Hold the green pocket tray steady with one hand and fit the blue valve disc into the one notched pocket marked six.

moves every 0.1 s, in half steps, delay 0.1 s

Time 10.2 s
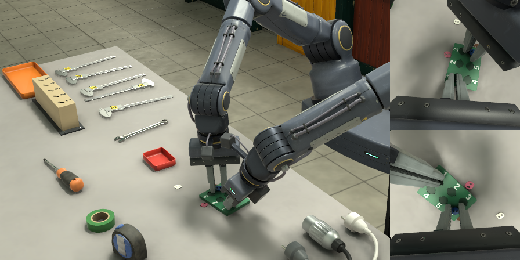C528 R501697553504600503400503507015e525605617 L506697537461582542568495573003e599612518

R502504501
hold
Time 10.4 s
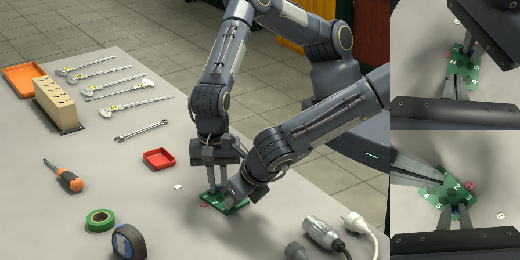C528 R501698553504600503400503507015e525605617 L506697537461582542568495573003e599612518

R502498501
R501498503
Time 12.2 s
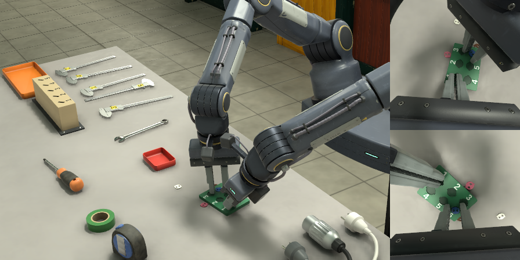C528 R501698553504600503400503507020e525605617 L506697537461582542568495573003e599612518

R499480502500500500530 L504504502
R498462506 L504494502
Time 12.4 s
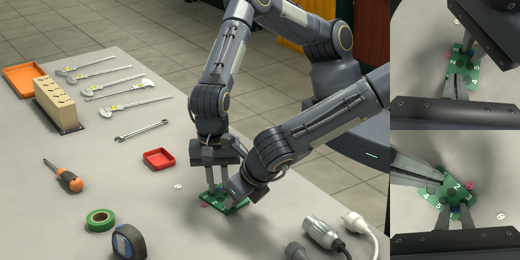C528 R501697553504600503400503507020e525605617 L506697537461582542568495573003e599612518

R496446509 L507480499500500500540
R493438512 L514456487500500500540
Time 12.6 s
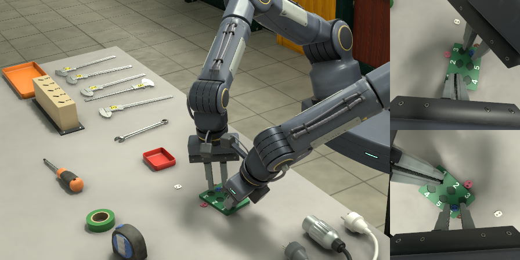C528 R500694553504600503400504507020e526603618 L507697537461582542568495573003e599612518

R489440515 L526444474500500500540
R489448515 L530448469500500500540
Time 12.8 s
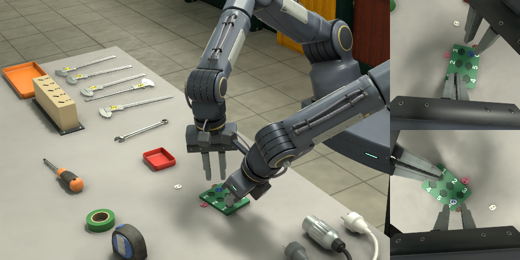C528 R499686555504600503400504507037e527599621 L508691535461582542568495573014e603608518

R493458512 L530462469500500500529
R497470507 L523476477
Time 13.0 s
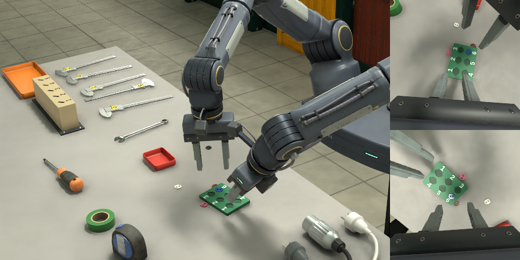C528 R498682556504600503400503507050e527598622 L511687533461582542568495573036e605607518

R498480504 L515486485
L509492495
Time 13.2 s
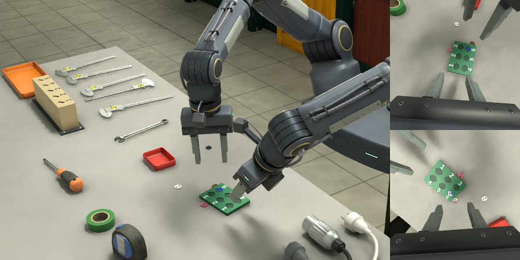C528 R498679556504600503400504507050e527597623 L513685530461582542568495573043e608605517

hold
L501498503
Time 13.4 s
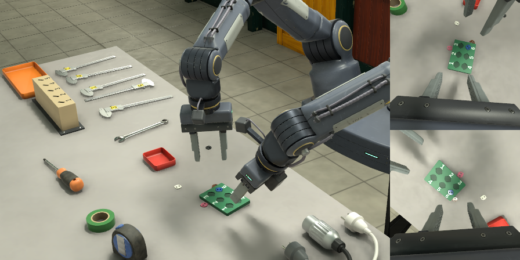C528 R498678556504600503400504507050e528597623 L514684529461582542568495573050e608605517

hold
hold
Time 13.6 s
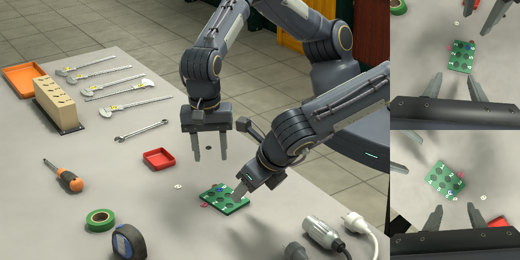C528 R498678556504600503400504507050e528597623 L514684529461582542568495573050e608605517

hold
hold
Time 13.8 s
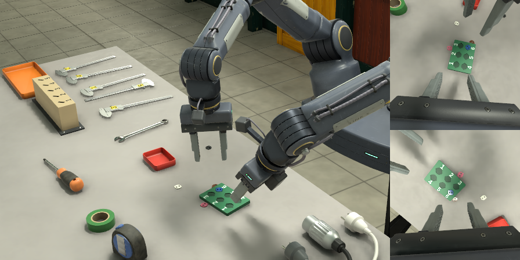C528 R498678556504600503400504507050e528597623 L514684529461582542568495573050e608605517

hold
hold
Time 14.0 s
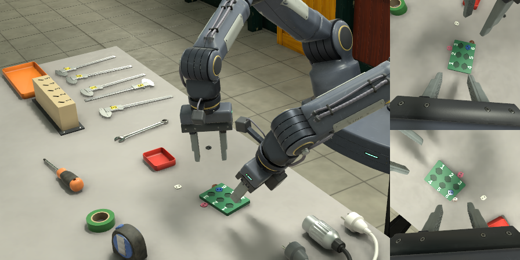C528 R498678556504600503400504507050e528597623 L514684529461582542568495573050e608605517

hold
hold
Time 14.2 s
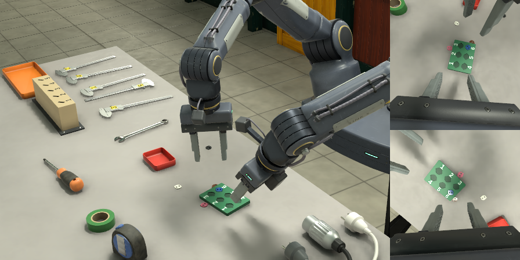C528 R498678556504600503400504507050e528597623 L514684529461582542568495573050e608605517

done
